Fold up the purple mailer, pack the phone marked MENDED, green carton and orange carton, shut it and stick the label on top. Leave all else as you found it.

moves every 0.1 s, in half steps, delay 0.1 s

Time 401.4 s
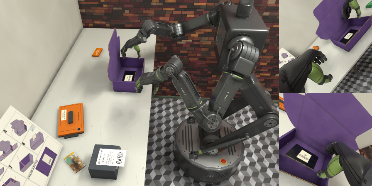C543 R484698549500600500401500515074t515504625i521592626m504593625r488593622l472594608e559681594 L506690461492600503591509459052t515487624i521420625m504420625r487420622l473417609e574698419

R527496611500506500500
R524496611500506500500i500501500
R513500612500506500500
R500506612501508498500
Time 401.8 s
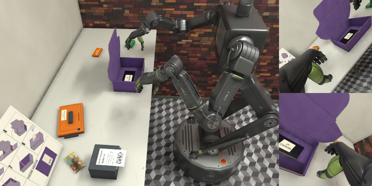C543 R490697576499600500402499520076t515502625i521592625m504592625r488593622l472594607e572681614 L506690461492600503591509459052t515487624i521420625m504420625r487420622l473417609e574698419

R487508612501508498500
R478510610500506500500
R475510610500506500500
R474510612502506501500e511478525
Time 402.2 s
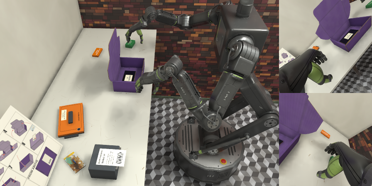C543 R488699598500600500403500524076t515501625i521592625m504592625r488593622l472594607e577679620 L506690461492600503591509459052t515487624i521420625m504420625r487420622l473417609e574698419

R473510610502508501500e506476521
R474510606502508501500
R479506587
R487504562502504501500
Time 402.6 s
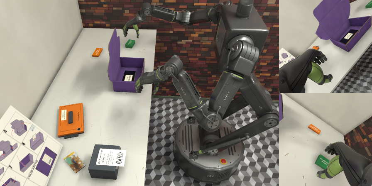C543 R482702622500600500404500530076t515501625i521592625m504592625r488593622l472594607e578674624 L506690461492600503591509459052t515487624i521420625m504420625r487420622l473417609e574698419

R494500532
hold
R501498498
R501498498
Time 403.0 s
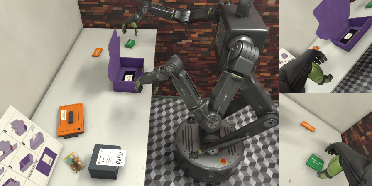C543 R480703631500600500405500531076t515501625i521592625m504592625r488593622l472594607e577673624 L506690461492600503591509459052t515487624i521420625m504420625r487420622l473417609e574698419

R501500498
R500514497
R500532497499502502500
R500548497
R501554498500502500500
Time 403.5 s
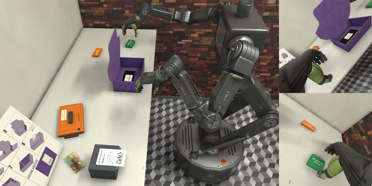C543 R479707631500600500405500532076t515501625i521592625m504592625r488593622l472594607e577674624 L506690461492600503591509459052t515487624i521420625m504420625r487420622l473417609e574698419

R501556498
R501552498
R503542497
R501530498
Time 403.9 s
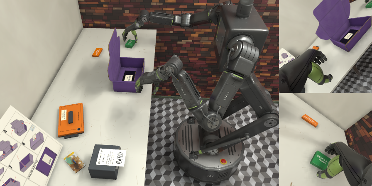C543 R479719631500600500405500533076t515501625i521592625m504592625r488593622l472594607e578679622 L506690461492600503591509459052t515487624i521420625m504420625r487420622l473417609e574698419

R503514500
R503502500
hold
hold
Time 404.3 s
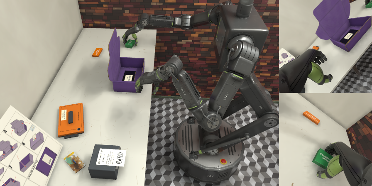C543 R479723631500600500405500533076t515501625i521592625m504592625r488593622l472594607e579680621 L506690461492600503591509459052t515487624i521420625m504420625r487420622l473417609e574698419

hold
hold
hold
R500496497
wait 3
Rt500504500i500495500m500495500r500495500l500490502
hold
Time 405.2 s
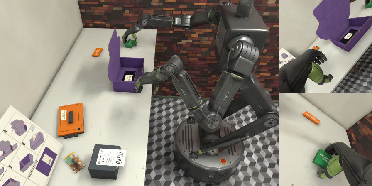C543 R479723630500600500405500533076t515501625i521592625m504592625r488593622l472594607e578680621 L506690461492600503591509459052t515487624i521420625m504420625r487420622l473417609e574698419

Rt500504500m500495500l500491501
Rt500504500i500495500m500495500r500495500l500494500
Rt500504500i500495500m500495500r500495500l500495500
Rt500504500i500495500m500495500r500495500l500494500
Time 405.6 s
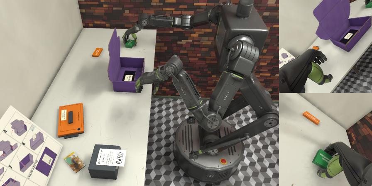C543 R479723630500600500405500533064t515506625i521586625m504585625r488586622l472582609e578680621 L506690461492600503591509459052t515487624i521420625m504420625r487420622l473417609e574698419

Rt500504500i500495500m500495500r500495500l500494500
Rt500504500i500495500m500495500r500495500l500495500
Rt500504500i500495500m500495500r500495500l500494500
Rt500504500i500495500m500495500r500495500l500494500
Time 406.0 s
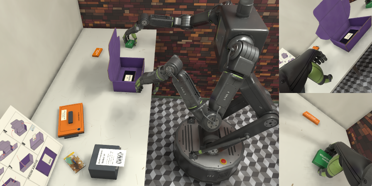C543 R479723630500600500405500533055t515510625i521580625m504580625r488581622l472576609e578680621 L506690461492600503591509459052t515487624i521420625m504420625r487420622l473417609e574698419

Rt500504500i500495500m500495500r500495500l500495500
Rt499500500i500499500m500495500r500495500l501495500
Rt499502500i500499500m500499500r500494500l501502500
Rt500508499i500497499m500499499
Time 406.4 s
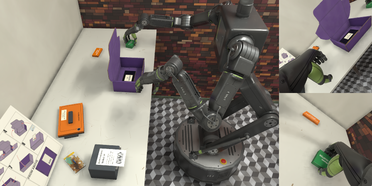C543 R479723630500600500405500533050t516511625i521576626m504575626r488574622l472570609e578680621 L506690461492600503591509459052t515487624i521420625m504420625r487420622l473417609e574698419

Rt500515498i500494499m500499499r500499500l500504500
Rt500516498i500494499m500498499r500498499l500501500
Rt500515498i500492499m500496499
hold
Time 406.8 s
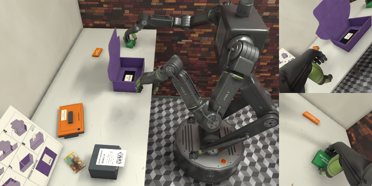C543 R479723631500600500405500533047t516513624i521576625m504575625r488574622l473573609e578680621 L506690461492600503591509459052t515487624i521420625m504420625r487420622l473417609e574698419

hold
R503472500r500498500
R503442500
R504410498
R506394490
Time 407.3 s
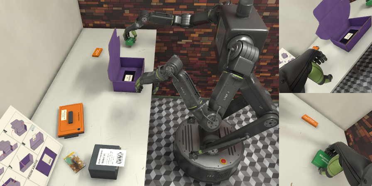C543 R479712630500600500405500533047t516513624i521576625m504575625r487574622l473573609e578677623 L506690461492600503591509459052t515487624i521420625m504420625r487420622l473417609e574698419

R511402459500498500500
R521428426500496500500
R527460400500494500500e498504496
R529484388498494499500e496512489
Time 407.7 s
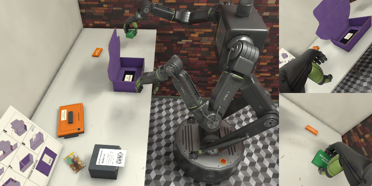C543 R482697619499600500405499531047t516513624i521576625m504575625r487574622l473573609e577674623 L506690461492600503591509459052t515487624i521420625m504420625r487420622l473417609e574698419

R530494384498494499500
R531496382498492499500
R528496383500492500500t499514498r500497499
R524494384500494500500
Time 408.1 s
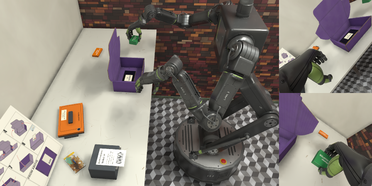C543 R488696594499600500403499526047t516513624i521576625m504575625r487574622l473573609e575678620 L506690461492600503591509459052t515487624i521420625m504420625r487420622l473417609e574698419

R514494384498494499500
R503494382498492499500
R493496381500492500500
R486496383500492500500
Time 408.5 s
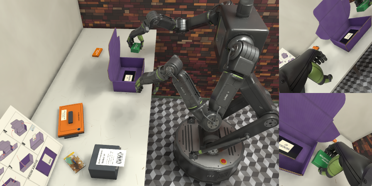C543 R490696568500600500402500521047t516513624i521576625m504575625r487574621l473573609e568681609 L506690461492600503591509459052t515487624i521420625m504420625r487420622l473417609e574698419

R483496384498492499500e454490425
R483496384498494499500e458488423
R484498385499494502500e457474430
R486498383499492502500e460468430
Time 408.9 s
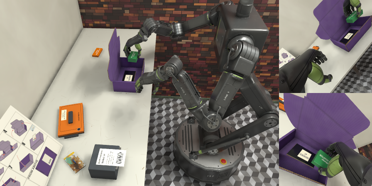C543 R485695542500600500401501516047t516513624i521576625m504575625r487574621l473573609e558680592 L506690461492600503591509459052t515487624i521420625m504420625r487420622l473417609e574698419

R484496385500494500500e466470419
R482504391500494500500
R478536427
R477568465499498502500
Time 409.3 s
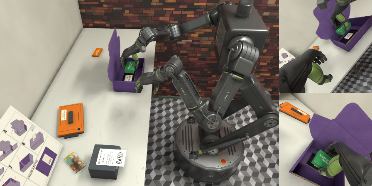C543 R480699516500600500401500511047t516513624i521576625m504575625r487574621l473573609e550674571 L506690461492600503591509459052t515487624i521420625m504420625r487420622l473417609e574698419

R485580490
R496574502
R502560504
R502542504
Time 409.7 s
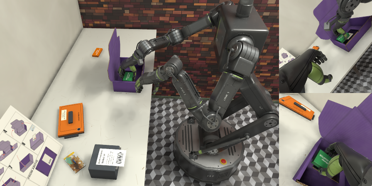C543 R478715515500600500401500511047t516513624i521576625m504575625r487574621l473573609e553680569 L506690461492600503591509459052t515487624i521420625m504420625r487420622l473417609e574698419

R502520501
hold
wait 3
R502496504
R503498505
